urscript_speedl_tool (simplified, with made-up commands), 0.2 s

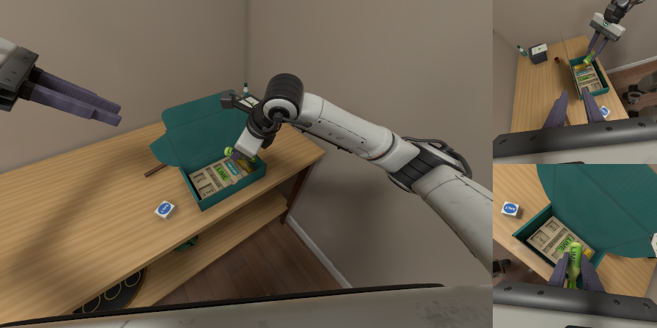R -28 364 354, -34 86 37, 43 -20 88, 29. L -296 207 320, 59 74 33, 44 5 -90, 34. Base. Head -4 50. Camera 508, 0 77 64, 100 0 0

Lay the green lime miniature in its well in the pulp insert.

right: speedl(in_tool([0.110, -0.075, 0.223, -0.26, 0.14, 1.40]), a=5)
right: rq_move(209)
left: speedl(in_tool([0.000, 0.000, 0.000, 0.00, 0.00, 0.00]), a=5)
left: rq_move(188)
set_base([0.000, 0.000, 0.00])
set_head([0.00, 0.00])
